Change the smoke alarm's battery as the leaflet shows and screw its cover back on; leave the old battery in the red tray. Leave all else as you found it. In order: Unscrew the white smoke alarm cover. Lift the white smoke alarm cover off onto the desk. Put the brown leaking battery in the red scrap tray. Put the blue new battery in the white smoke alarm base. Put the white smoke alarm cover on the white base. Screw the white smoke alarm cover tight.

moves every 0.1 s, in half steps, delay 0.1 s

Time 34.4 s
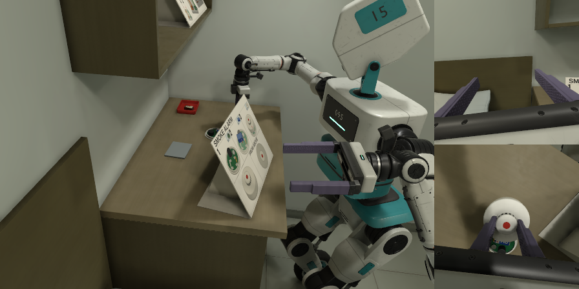C530 R525680621500600499516499401046e589628657 L542608419400507505505493600128e646667400

R393504485503506501500e399550448
R417510487501506502500e430524459
R447518493e461516473
R474524498e488514489
R492528501e503504501
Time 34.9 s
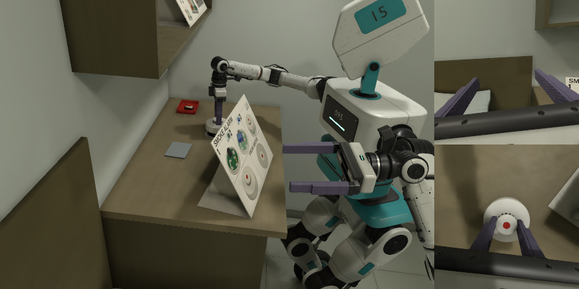C530 R506684618501600499512499401046e572637647 L542608419400507505505492600128e646667400

R498526501
R500520500
R500518500
R500516500
R500510500
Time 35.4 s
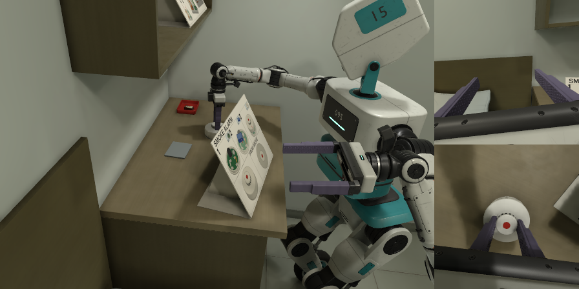C530 R506690618500600500512500401046e573638648 L542608419400507505505493600128e646667400

hold
R502504499500500500500
hold
hold
R500510500500534500500
R500514500500570500500
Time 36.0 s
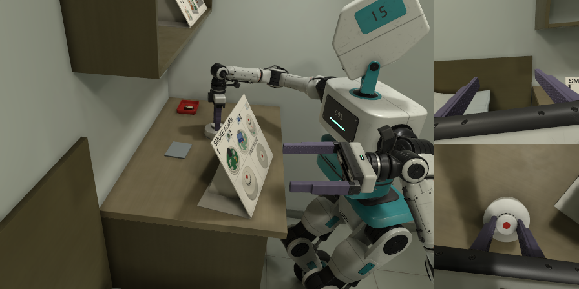C530 R506690618500600500512500401046e573638648 L542608419400507505505493600128e646667400

R500514500499592498500
R500514500499606498500
R500514500500614500500
R500514500500614500500
R500514500498614501500
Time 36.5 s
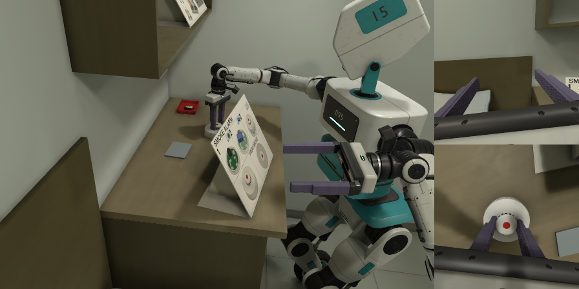C530 R506690618500600501423500436046e573639647 L542608419400507505505492600128e646667400

R500516500498616501500
R500516500498616501500
R501516502498614501500
R503516501500614500500
R503516501500614500500
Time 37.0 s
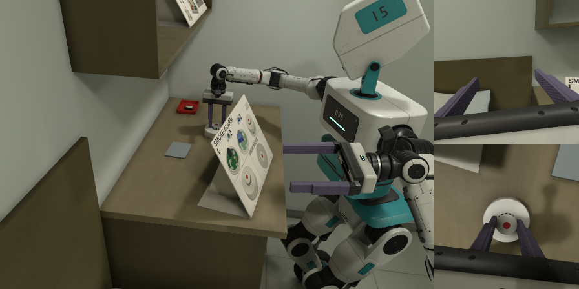C530 R505690618500600500404500528046e573640647 L542608419400507505505492600128e646667400

R503516501500614500500
R503516501500614500500
R503516501499616498500
R503516501499616498500
R502516499499614498500
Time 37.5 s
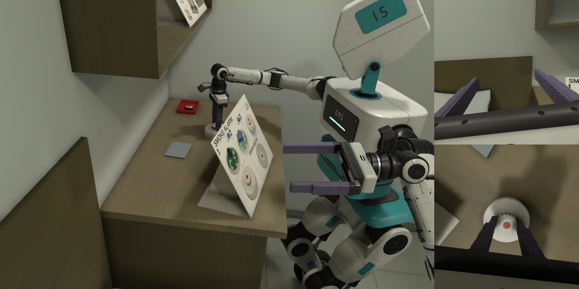C530 R505690618499600500482500598046e573641647 L542608419400507505505492600128e646667400

R502516499499614498500
R502516499499614498500
R502516499497614499500
R502516499497614499500
R502516499497614499500
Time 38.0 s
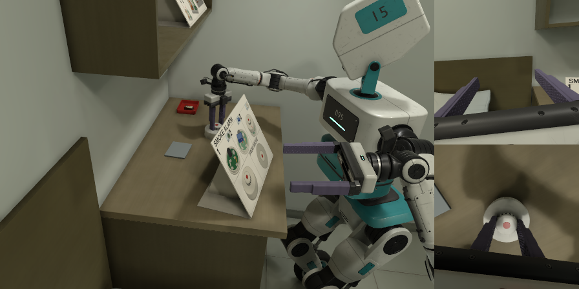C530 R505691618499600501579500561046e573642647 L542608419400507505505492600128e646667400

R502516499498614501500
R502516499500616500500
R502516499500616500500
R502514499498606501514
R502508499500566500500
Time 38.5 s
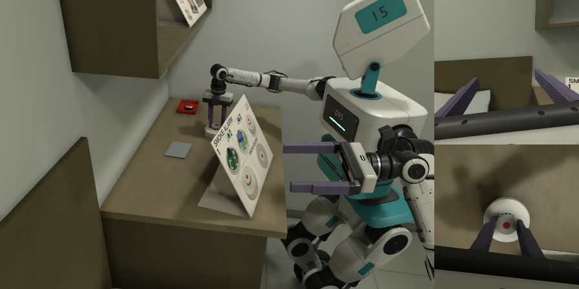C530 R506691618500600500591500457046e572644646 L542608419400507505505492600128e646667400

R502500499
hold
R500500500500494500500
R498500501500460500500
R498500501500422500500
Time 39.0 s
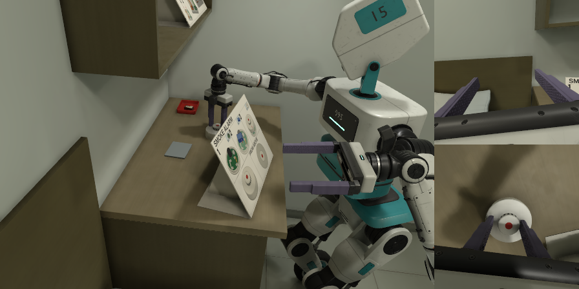C530 R506691618500600500576500435060e572644646 L542608419400507505505493600128e646667400

R500500500500406500500
R500500500500408500500
R500502500500436500500
R500504500500466500460
R500502500500486500460
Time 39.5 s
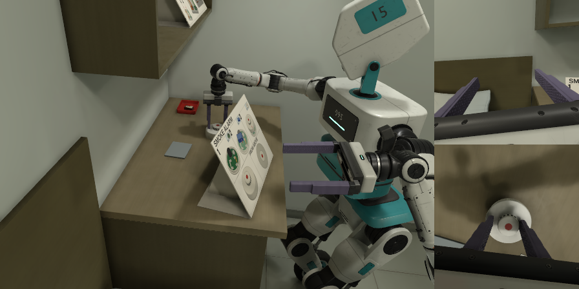C530 R506691618500600500600500503060e572643646 L542608419400507505505493600128e646667400

R501502502500498500460
hold
hold
R500504500500500500460
R500506500500508500490
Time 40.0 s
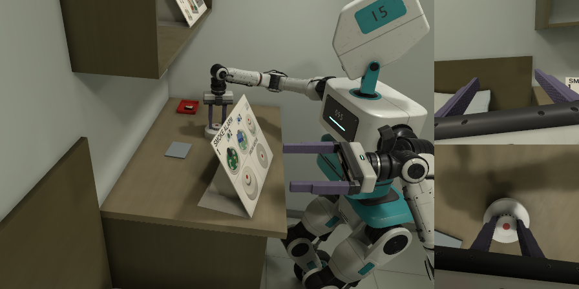C530 R506691618500600500600500509046e572643646 L542608419400507505505493600128e646667400

R500514500500548500490
R500522500500590500490
R500528500500602500500
R498530501500596500500
R498532501500576500500
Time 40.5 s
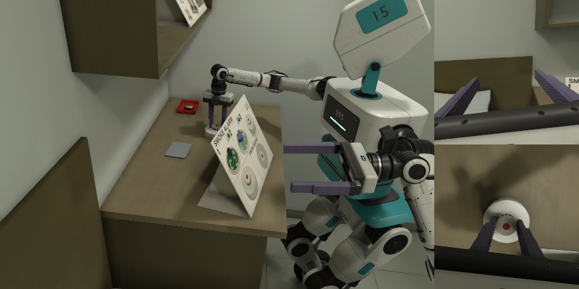C530 R506691618500600500590500456046e573644646 L542608419400507505505492600128e646667400

R496532501500552500500
R496530501502528499500
R500530500501512497500
hold
hold
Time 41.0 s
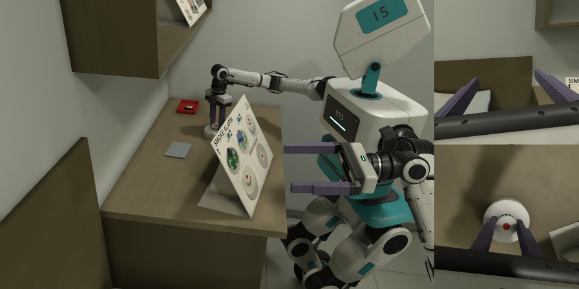C530 R506691618499600499565500424046e573644646 L542608419400507505505492600128e646667400

R501516502
R501502502501504497522
R500500500
R502500499
hold
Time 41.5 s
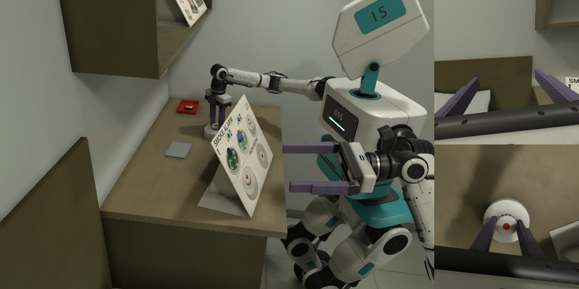C530 R506691618500600500564500423046e572644646 L542608419400507505505493600128e646667400

R500500500
hold
R500496500
R500482500
R500462500501498502500
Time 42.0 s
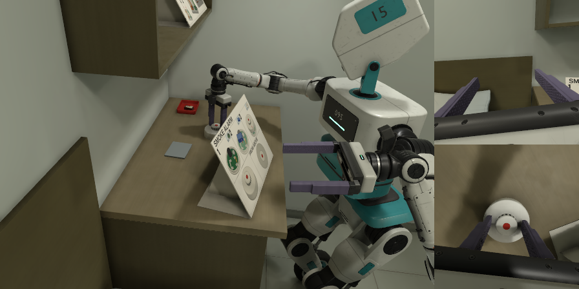C530 R506691618500600500564500423068e572644646 L542608419400507505505493600128e646667400

R504440499502488506500e500474506
R511426496507476513500e512462517
R521428495513456525500
R529438492520438533500
R533448491527430535500
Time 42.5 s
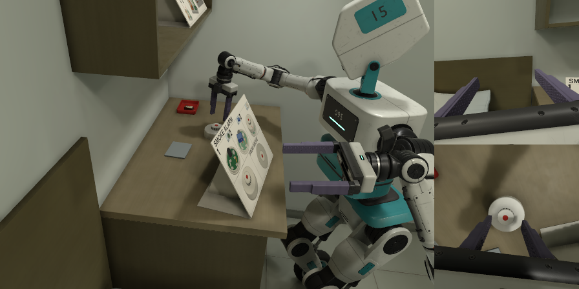C530 R508674617488599504577512437068e576637650 L542608419400507505505493600128e646667400

R532456489531432534500
R526466491528446526500
R519476493521462518500
R509488497512480509500
hold
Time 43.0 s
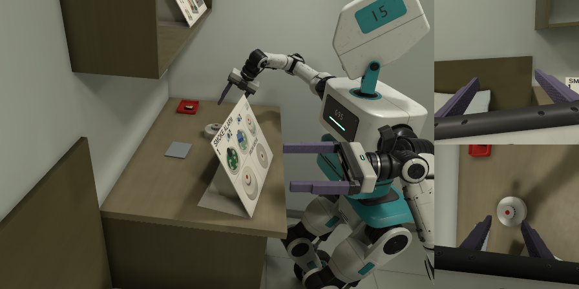C530 R516663615455588514589546495068e596623659 L542608419400507505505493600128e646667400

hold
hold
hold
hold
hold
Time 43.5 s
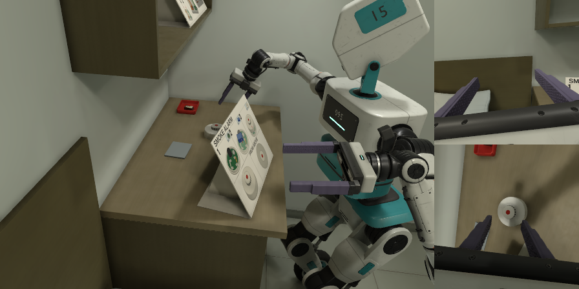C530 R516663615455588514589546496068e596623659 L542608419400507505505493600128e646667400

hold
hold
hold
hold
hold
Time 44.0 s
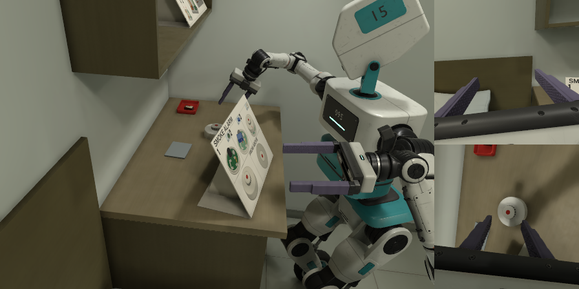C530 R516663615455588514589546496068e596623659 L542608419400507505505493600128e646667400

done
